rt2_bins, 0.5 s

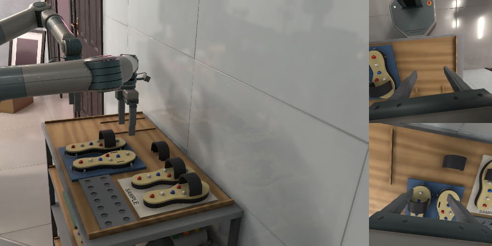R 636 -120 125, -1 0 -100, 1 -100 0, 110. L 490 159 135, 0 0 -100, -5 100 0, 86. Base. Camera 173 -1457 726, 44 81 -38, 89 -45 7

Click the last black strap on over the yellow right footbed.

0 199 83 118 129 129 125 35 128 128 128 128 128 128 83 128 128 128
